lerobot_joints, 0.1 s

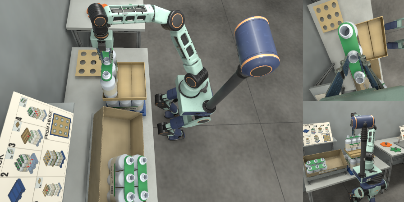R joints 47 39 78 66 -39 100 -71, 546 -61 1129, 2 0 -100, -100 0 -2, 31. Torso joints 267. Base. Camera 411 549 1941, -10 -40 -91, -99 6 9
{"j1.pos": 46.9, "j2.pos": 39.1, "j3.pos": 77.6, "j4.pos": 66.2, "j5.pos": -39.4, "j6.pos": 100.2, "j7.pos": -71.3, "grip.pos": 23, "t1.pos": 267.4, "forward.pos": 0.0, "left.pos": 0.0, "turn_left.pos": 0.0}

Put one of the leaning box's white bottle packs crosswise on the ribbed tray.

{"j1.pos": 46.9, "j2.pos": 39.1, "j3.pos": 77.6, "j4.pos": 66.0, "j5.pos": -39.4, "j6.pos": 100.3, "j7.pos": -71.4, "grip.pos": 40, "t1.pos": 267.5, "forward.pos": 0.0, "left.pos": 0.0, "turn_left.pos": 0.0}
